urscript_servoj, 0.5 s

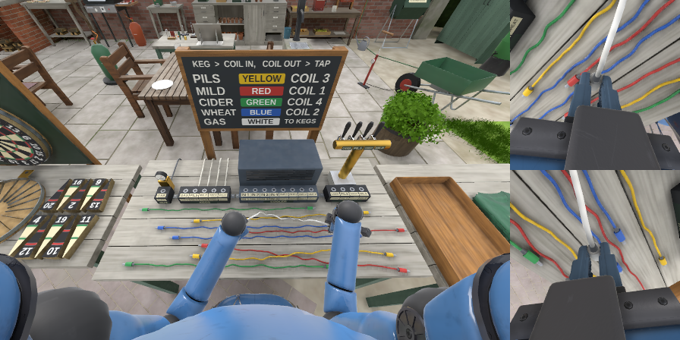R joints 16 -6 119 -5 -101 -85, 412 -331 125, 17 -13 -98, 90 -38 21, 15. L joints -30 -7 119 -11 -95 -24, 412 72 125, 33 3 -94, -73 -62 -28, 15. Torso joints 796. Base. Head 0 50. Camera 107 0 877, 64 0 -77, 0 -100 0
servoj([0.2843, -0.1078, 2.0727, -0.0791, -1.7578, -1.4774]) # right
rq_move(214) # right
servoj([-0.5277, -0.1301, 2.0727, -0.1943, -1.6629, -0.4147]) # left
rq_move(215) # left
set_torso([0.796])
set_base([0.000, 0.000, 0.0000])
set_head([-0.0012, 0.8800])

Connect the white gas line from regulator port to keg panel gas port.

servoj([-0.0062, -0.1341, 2.1778, 0.0301, -1.7698, -1.0195]) # right
rq_move(255) # right
servoj([-0.2373, -0.2555, 2.2306, -0.0329, -1.4857, -0.4812]) # left
rq_move(254) # left
set_head([0.0003, 0.8799])
